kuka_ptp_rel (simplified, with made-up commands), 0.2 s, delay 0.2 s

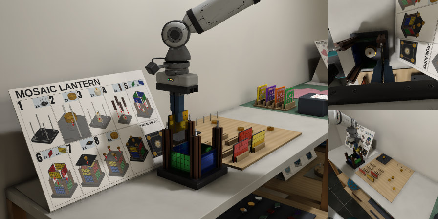R joints -27 43 76 0 61 125, 634 290 158, 0 0 -100, 99 -14 0, 3. Torso joints 544. Camera 119 1107 423, 55 -80 -24, -83 -56 -2

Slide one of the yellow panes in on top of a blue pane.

PTP_REL {A1 0.00, A2 0.55, A3 0.79, A4 0.00, A5 -1.35, A6 0.00}
GRIP(0.0)
